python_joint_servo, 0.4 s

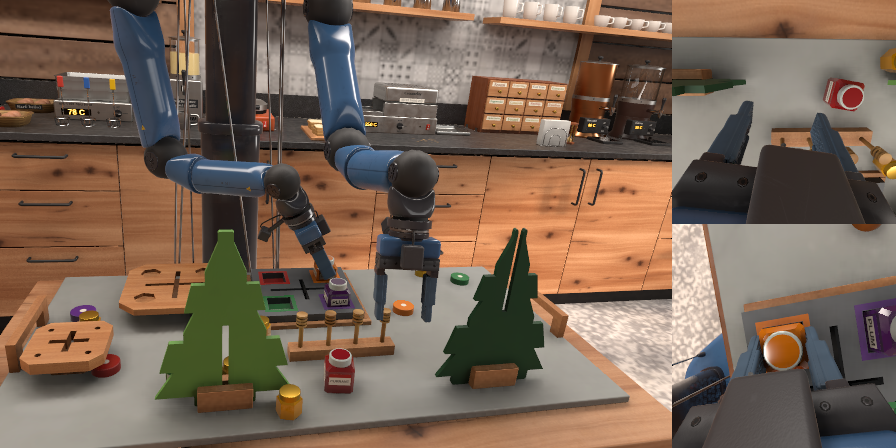R joints -50 7 90 18 -76 -41, 338 196 61, 0 47 -88, 100 0 0, 46. L joints 5 31 71 4 -89 -14, 672 250 136, 25 -4 -97, -18 -98 0, 66. Torso joints 725. Base. Camera 1350 -46 541, -91 23 -34, 22 97 8
right.servo_j([-0.870, 0.121, 1.578, 0.322, -1.322, -0.720])
right.gripper.move(0.046)
left.servo_j([0.083, 0.548, 1.243, 0.064, -1.546, -0.252])
left.gripper.move(0.066)
torso.move(0.725)
base.move(0.000, 0.000, 0.000)

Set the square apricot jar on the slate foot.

right.servo_j([-0.869, 0.119, 1.575, 0.325, -1.314, -0.725])
right.gripper.move(0.058)
left.servo_j([0.058, 0.544, 1.247, 0.058, -1.544, -0.228])
